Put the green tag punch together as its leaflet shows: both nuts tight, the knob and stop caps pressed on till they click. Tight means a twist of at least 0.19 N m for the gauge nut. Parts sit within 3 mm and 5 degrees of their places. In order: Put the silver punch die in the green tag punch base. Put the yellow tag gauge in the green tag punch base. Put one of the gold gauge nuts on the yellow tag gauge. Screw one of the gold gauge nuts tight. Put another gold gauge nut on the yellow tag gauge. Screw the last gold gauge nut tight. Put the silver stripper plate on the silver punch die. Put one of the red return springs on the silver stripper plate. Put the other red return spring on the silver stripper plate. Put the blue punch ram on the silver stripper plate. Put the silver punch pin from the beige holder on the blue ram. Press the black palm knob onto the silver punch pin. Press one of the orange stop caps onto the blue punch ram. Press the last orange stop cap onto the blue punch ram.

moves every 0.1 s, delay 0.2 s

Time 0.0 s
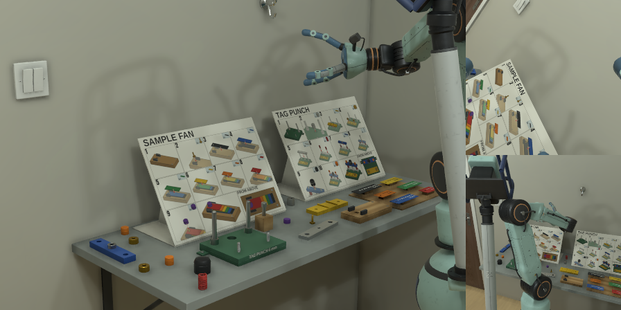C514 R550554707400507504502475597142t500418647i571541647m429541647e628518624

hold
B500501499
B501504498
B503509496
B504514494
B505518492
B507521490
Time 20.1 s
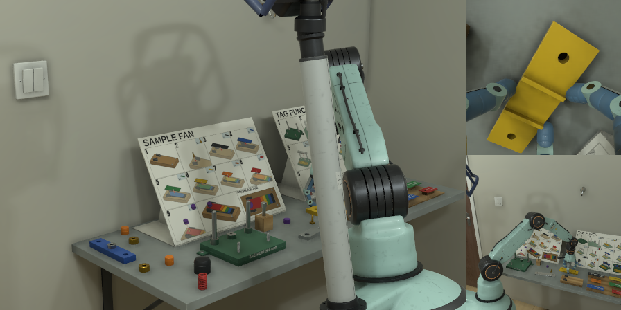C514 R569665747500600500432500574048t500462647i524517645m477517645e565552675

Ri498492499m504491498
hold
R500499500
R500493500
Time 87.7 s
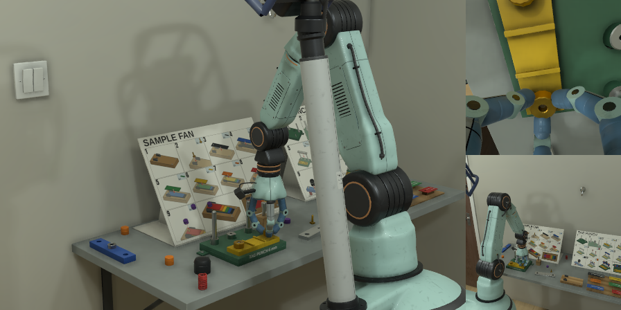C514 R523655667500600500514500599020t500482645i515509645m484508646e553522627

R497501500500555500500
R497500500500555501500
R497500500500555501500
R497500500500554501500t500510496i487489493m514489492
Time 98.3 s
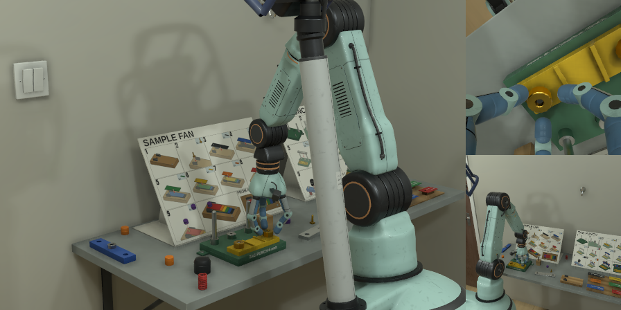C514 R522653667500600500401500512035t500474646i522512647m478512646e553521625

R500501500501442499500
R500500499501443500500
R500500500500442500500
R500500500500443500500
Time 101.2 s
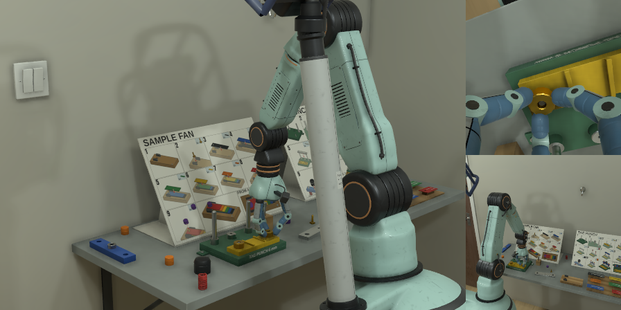C514 R523655668500600500405500530020t500480646i515509646m484505644e552522627

R498500498500558500500
R497500498500559501500
R497500499500558501500m516494492
R497500499500558501500i487492493m515491492
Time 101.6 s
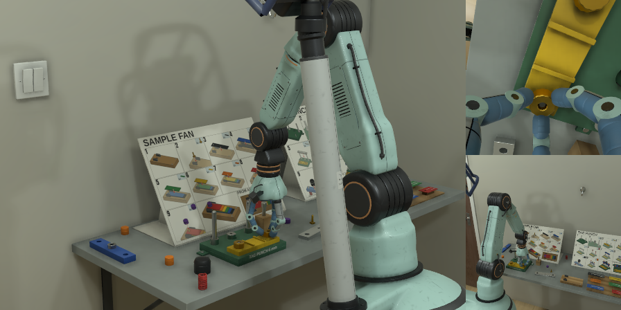C514 R523655668501600500463500593020t500481645i516507646m484509645e552522627

R497500499500558501500
R497500500500558501500i487493493m514489492
R497500500500559501500
R497500500500559501500t499509496i486492493m513487492
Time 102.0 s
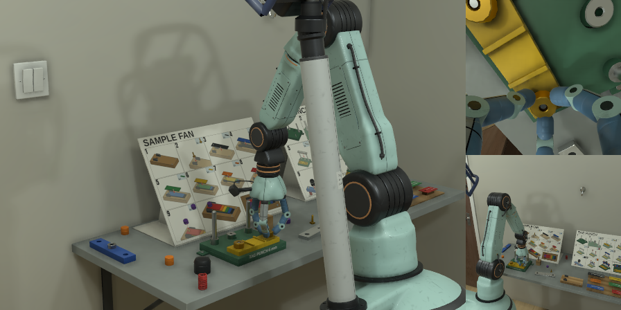C514 R523655667501600500547500588020t500483645i516507646m485511645e552522627

R498500500500559501500
R498500500500558501500i485492492m513486492
R497500500500558501500t499509496m514485491
R497500500500559500500t499509496
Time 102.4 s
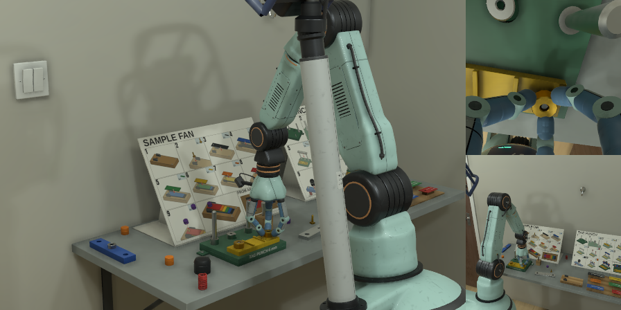C514 R523656667501600500598500520020t500483645i517508646m485511645e552522627

R498500500500554500500t499509496
R498500500500534501500t499509495i483493491
R497500500501512501500
hold
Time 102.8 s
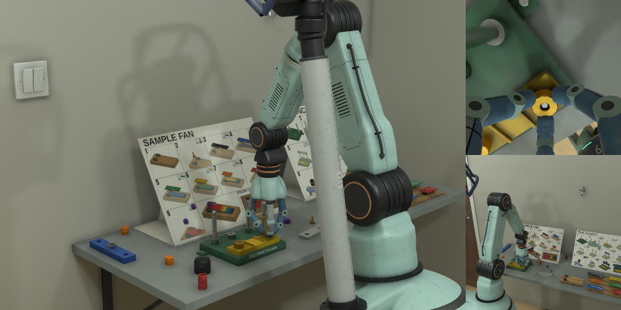C514 R523656667501600499582499443020t500483645i518508646m486510645e552522627

R498500500500500500500i483495492m512485491
hold
hold
Rt500507496i487496494m510490493
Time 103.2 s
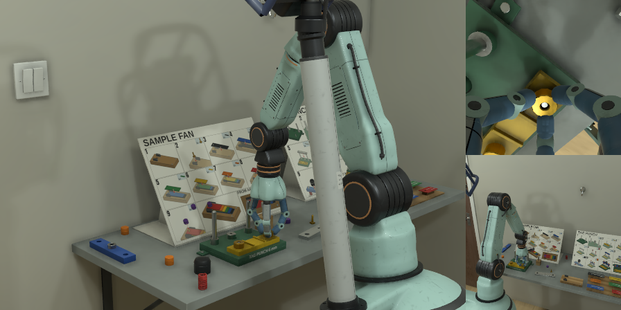C514 R523656667500600500579499438020t500483645i517508646m486510645e552522627

R497500500500498500500t500502499i496498498m503496498
R497499500500494500500t500499500i501500500m499501500
R498497500501488500500t500497500i502501500m497501500
R499495500501470500500t500496500i502501499m496501500
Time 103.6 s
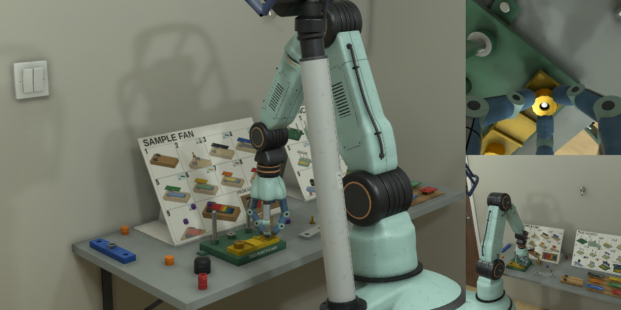C514 R522656667501600499580499440021t500482645i519509647m486511645e552522627

R499495500500452500500t500497500i501500499
R500497500500443500500
R500499500500442500500t500498501i502502500m498501501
R500500500500443500500t500497501i501502500m497501501
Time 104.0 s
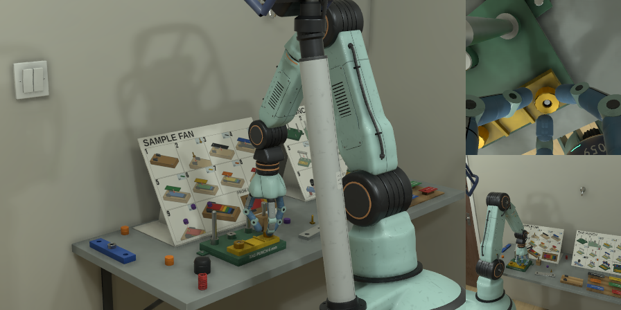C514 R522654667500600500599500488028t500479645i521510646m482512645e553521625

R500500500500442500500t500497501
R500500500500443499500t500498501i500501500m497500501
R500500500500443499500m498500501
R500500501500443500500
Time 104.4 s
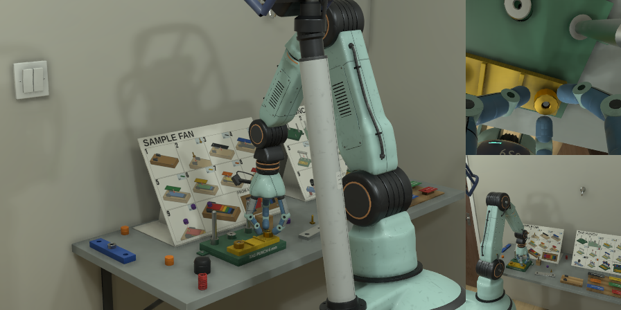C514 R522654667500600500573500568033t500476646i522512646m480512646e553521625

R500500501500442500500
R500500500500442500500
R500501500500443500500
R500501500500443500500
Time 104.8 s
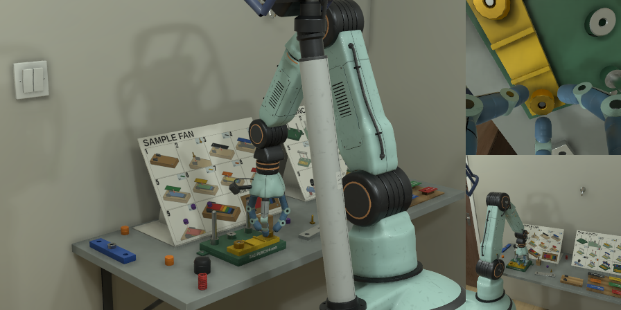C514 R522654667500600500495500600034t500475646i522512646m478512647e553521625

R500500500500443499500
R500500500501442499500
R500500500500443500500
R500500500500443500500
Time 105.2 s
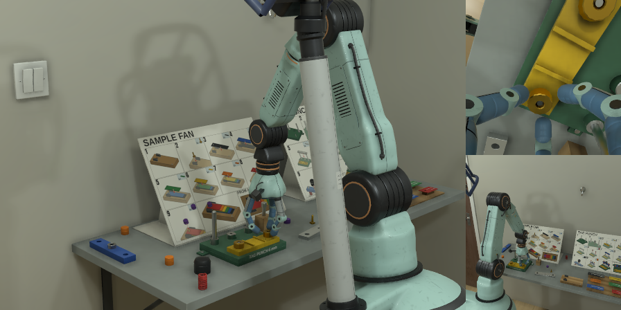C514 R522654667501600500421501561034t500475646i522512646m478512647e553521626

R500500500500443500500
R500500500500443499500
R500501500501443499500
R500501500501443500500
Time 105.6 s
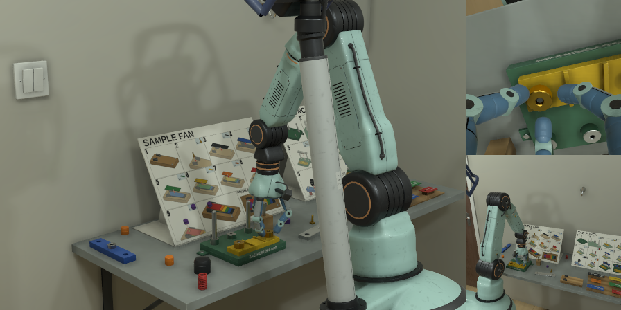C514 R522654667500600499402500479034t500475646i522512646m478512647e553521626

R500500500500443500500
R500500500500442500500
R500501500500443499500
R500503500500443499500
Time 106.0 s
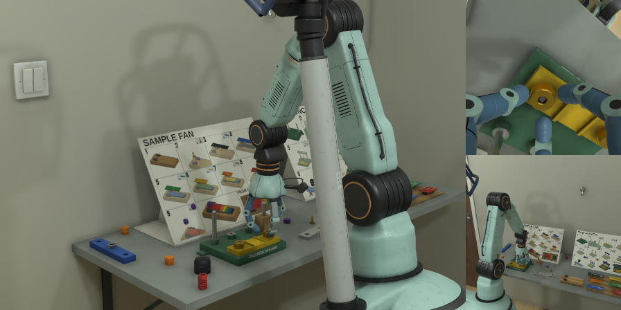C514 R522654667500600500453500412034t500475646i522512646m478512647e553521626

R500505500500447500500
R500504500500466500500
R500501500500488500500
hold
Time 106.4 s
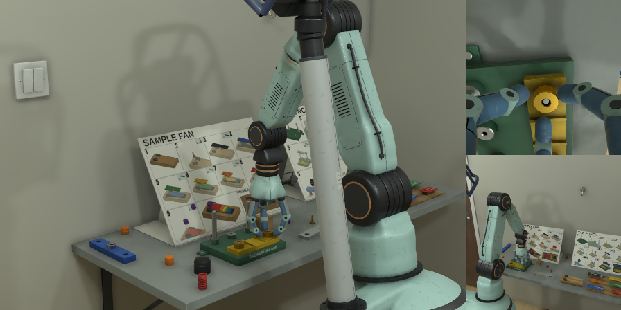C514 R522656667500600499530499404034t500475646i522512646m479512646e552522627

Rm499501500
Rt500505500i496498500m504499500
Rm504498500
Rt500505500i496498500
R500500500501501500500t500504500i500501500m504498500
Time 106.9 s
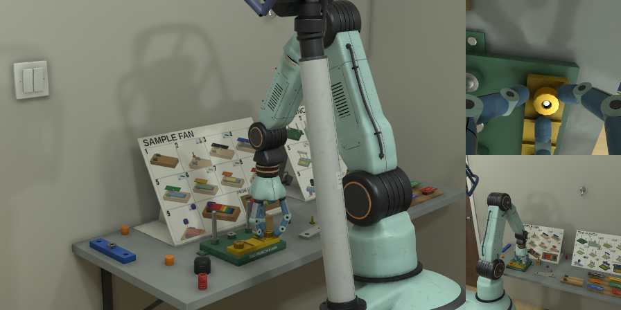C514 R522656667500600499534499406031t500477646i521512647m480512646e552522627

R500500500500505500500t500502499i496498498m502499499
R500500500500525500500t500505497i491495495m507496496
R500500500500546500500t500508496i486492494m510494494
R499500499500556501500t500506497i488495495m507496496
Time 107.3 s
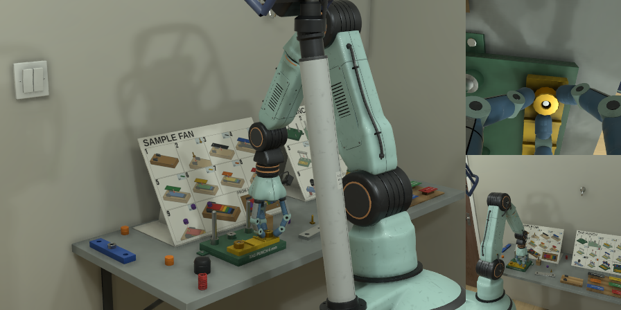C514 R522656667501600500526499404024t500481646i520511646m484509646e552522627

R499500499500558501500t500507497i487495495m507496497
R500500499500559500500t500509496i485495494m508496496
R500500499499559500500t500511495i484495493m510495495
R499500499499559501500t500513494i484494492m512495494
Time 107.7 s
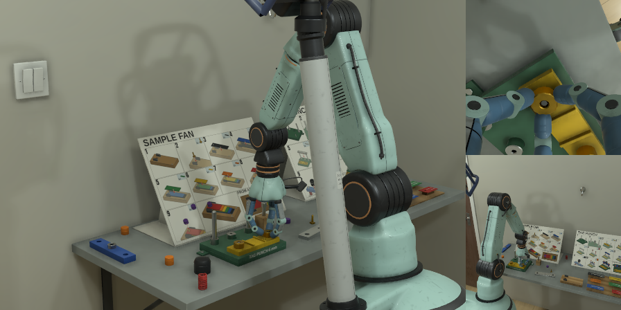C514 R522656668500600500447500415021t500481646i519509646m486507644e552522627

R499500499500559501500
R499499499500558500500t500513494i485494493
R498500498499559500500i486494493m513496493
R498500498500558501500
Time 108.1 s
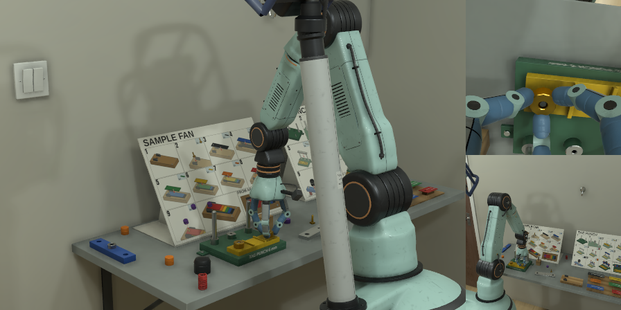C514 R523656668500600500401500487020t500481646i517509645m485506645e552522627

R498499499500558501500i489493494m515496493
R497500499500559501500
R497500499500558501500
R497499499500559501500
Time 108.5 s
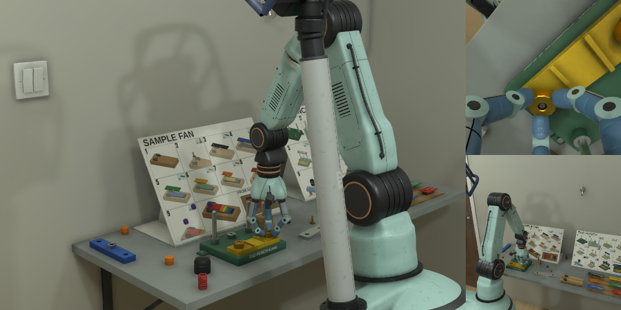C514 R523656668501600500427500568020t500481646i515509645m483506645e552522627

R497500499499559501500i490492494m517495492
R497500500500558501500
R497499500500558501500i491490494
R497500500500558501500
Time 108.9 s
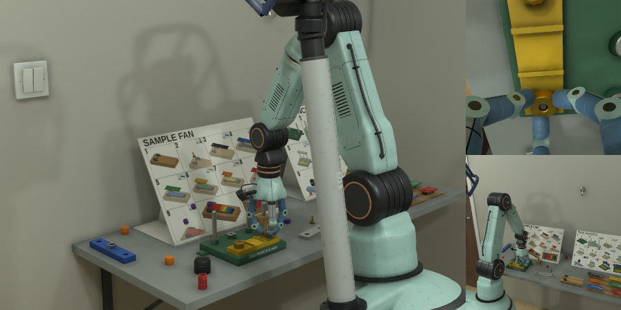C514 R523656667501600499506500600020t500483645i515511645m483507645e552522627

R497500500500558501500
R497500501500559500500
R497500501500558500500t499509496i489488493m517492491
R497500501500558501500
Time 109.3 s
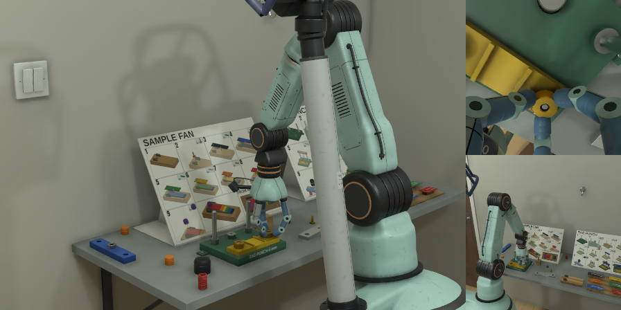C514 R523656667501600500581500559020t500484645i517511646m484509645e552522627

R498500501501559501500
R498499501501559500500i485490492
R498500502500554501500
R498500502500533501500t499509495i483492492m513491492
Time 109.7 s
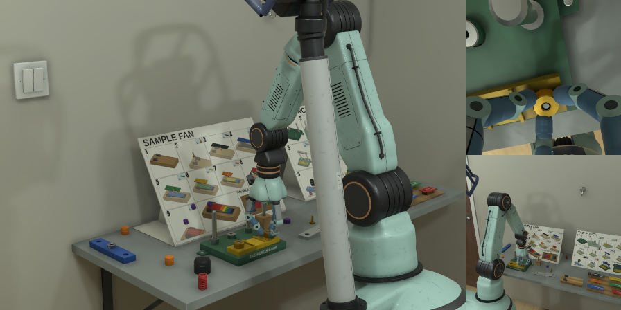C514 R522656667501600500597499475020t500484645i519509646m486509645e552522627

R499499501500512500500
hold
R499500501
Rt499507497i487494494m510494494
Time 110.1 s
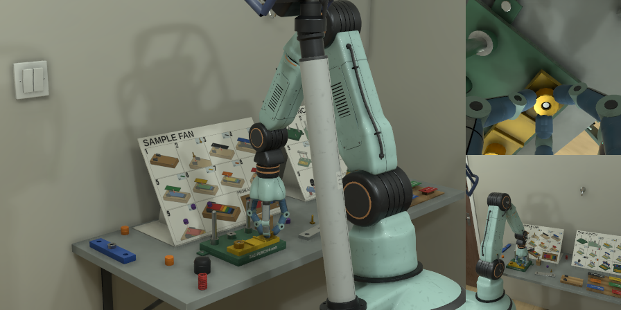C514 R522656667501600499578499438020t500483645i519509646m486509645e552522627

Rt500502499i496498498m504498498
R499499501500498500500t500499500i501500500m499501500
R499498501500495500500t500497500i503501500m497501500
R499497501500488501500t500496500i503501500m497501500
R500496500500470500500
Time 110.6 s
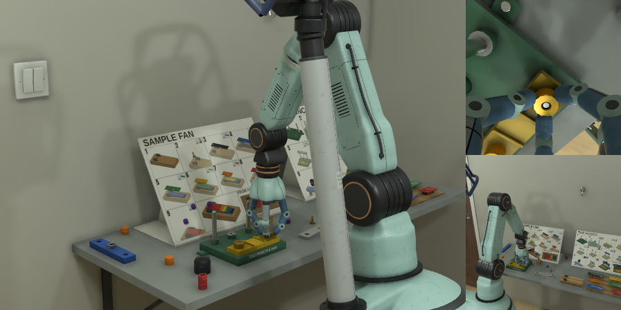C514 R522656667501600499580499439023t500482645i520510646m485510645e552522627

R501495499501452500500
R500497500500444500500t500498500i500501500m498501500
R500499500500442500500t500497501m497502501
R500500500500442500500t500497501i499501500m497502501
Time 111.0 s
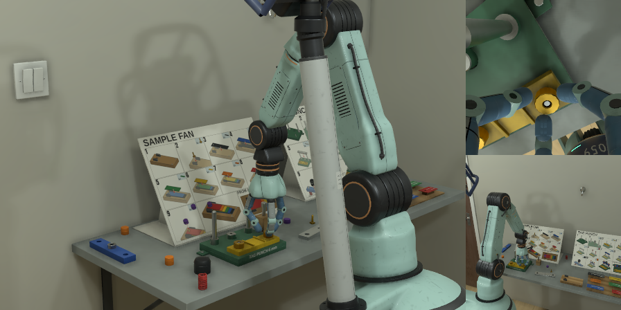C514 R522654667500600500599500488029t500479645i523511646m482510645e553521626

R500500500500442499500t500497501m497501501
R500501500500442499500i500501500m498501501
R500501500500442500500
R500500500500442500500
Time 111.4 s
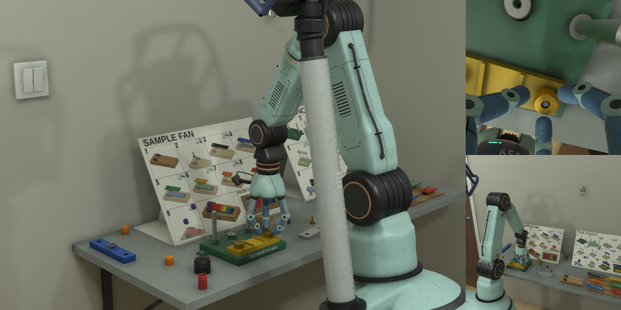C514 R522654667501600500573500568033t500475646i522512646m479512646e553521626

R500500500500442500500
R500500500500443500500
R500500500500442500500
R500500500500442500500
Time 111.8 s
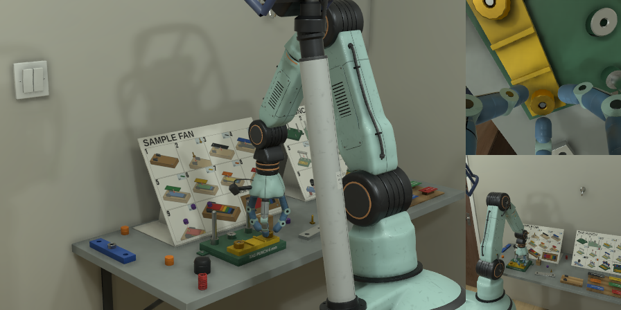C514 R522654667500600500495500600035t500475646i522513646m478513646e553521626

R500501500500443500500
R500501500501442499500
R500500500501442499500
R500500500500442500500
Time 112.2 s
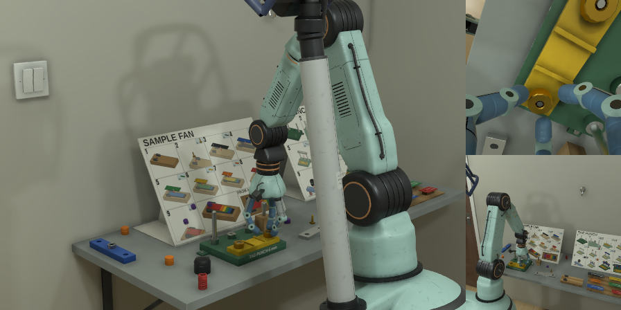C514 R522654667500600500421500561035t500475646i522513646m478513646e553522626

R500500500500442500500
R500500500500442499500
R500500500500442499500
R500501500500443500500
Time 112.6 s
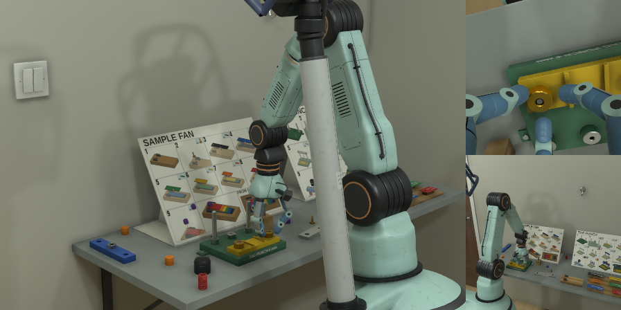C514 R522654667500600500403500477035t500475646i522513646m478513646e553522626

R500501500500442500500
R500500500501443500500
R500500500501442500500
R500503500500441499500
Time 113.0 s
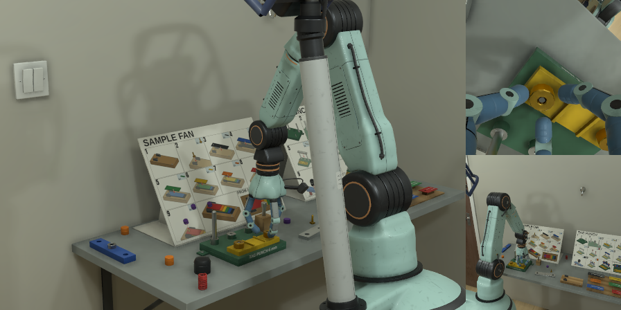C514 R522655667500600499454500411035t500475646i522513646m478513646e553522626

R500505500500447499500
R500504500500467500500
R500501500500488500500
hold
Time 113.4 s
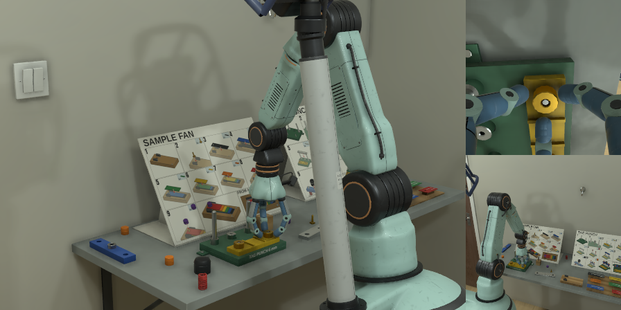C514 R522656667501600500532499405034t500475646i522513646m479512646e552522627

Rm498502501
Rt500504500i496498500m503499501
hold
R500501500500501500500t500504500i496498500
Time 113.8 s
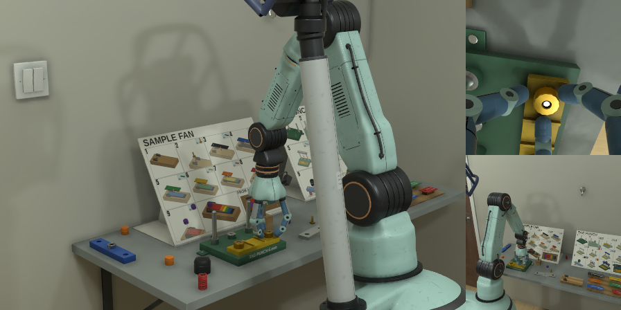C514 R522656667501600500537499407033t500475646i522512646m480512646e552522627

Rt500504500i500501500m504498500
R500500500500504500500t500501500i498499499m502499499
R500500500500523501500t500504498i492496496m507496496
R500500500500542501500t500508496i486492493m512493493
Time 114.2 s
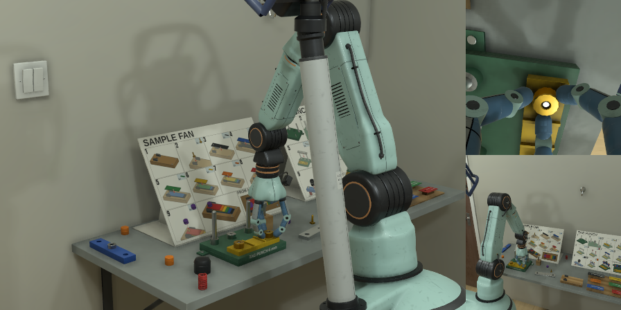C514 R522656667501600499534499406026t500481646i521512647m484510647e552522627

R500500500500551500500t500512494i482490491m515491491
R500500500500553500500m513493493
R500499500500553500500m512494494
R500499499500553500500
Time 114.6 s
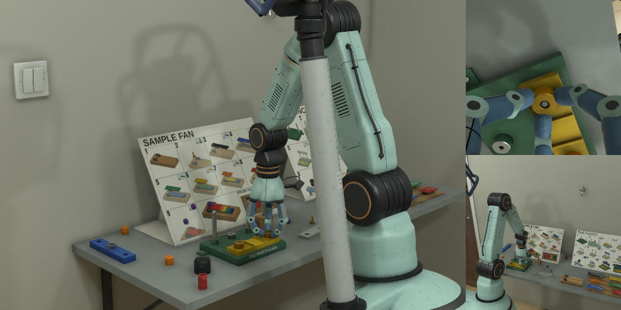C514 R522656668500600500466500406020t500481645i518510645m487507644e552522627

R500499499500552500500
R500499498499553500500i485492493
R499499498499552501500
R499499498500553501500
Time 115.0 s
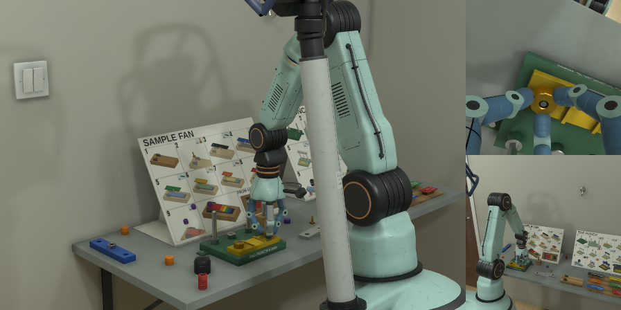C514 R522656668501600500409501458020t500480646i517509645m486506645e552522627

R499499498500553500500
R499499498499553500500
R498499498499553501500t500513494i488493493m514496492
R498499498500553501500
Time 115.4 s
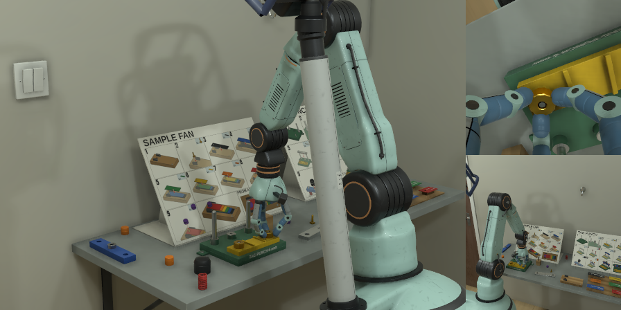C514 R523656668501600500406501535020t500480646i516508645m485506645e552522627

R498499498500553500500i489494494m516495492
R498499499500553500500
R497499499500553501500i490493494m517493491
R497499499500552501500
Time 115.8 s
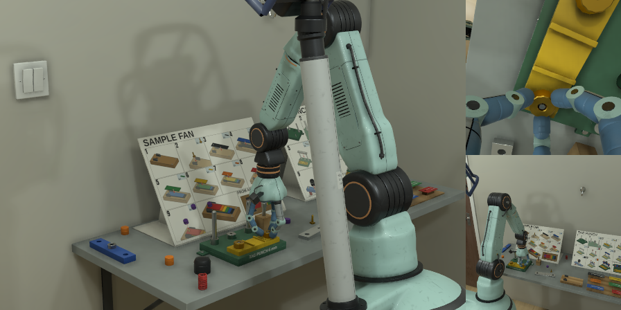C514 R523656668501600500461501592020t500481645i515509645m484508645e552522627

R497499499500553501500
R497499499500549501500
R497499500500530501500
Rt499509496m516490491
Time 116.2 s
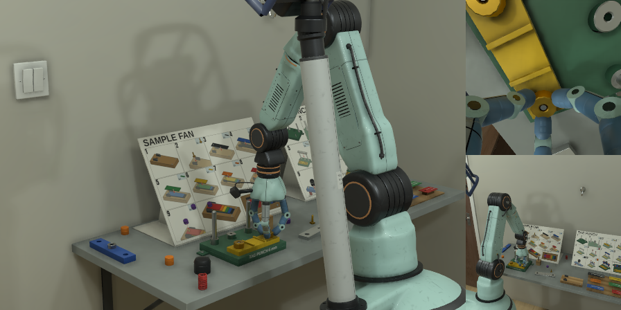C514 R523656667501600500536500593020t500483645i515510645m484510645e552522627

hold
hold
Rt500506497i492494496m511492494
Rt500502499i498498499m504498499
